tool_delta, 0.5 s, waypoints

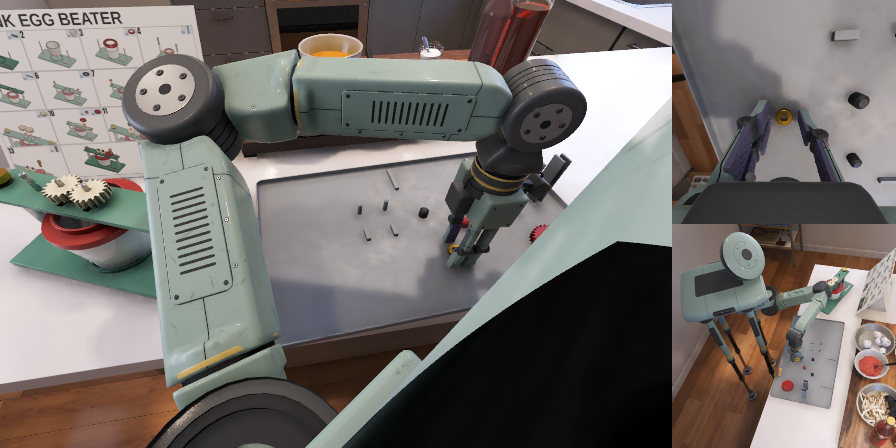R 201 400 283, 0 100 0, -15 0 99, 37. Base. Head -40 50. Camera 423, 0 77 64, 100 0 0

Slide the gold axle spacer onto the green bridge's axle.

R500500500500500500463 B500500500
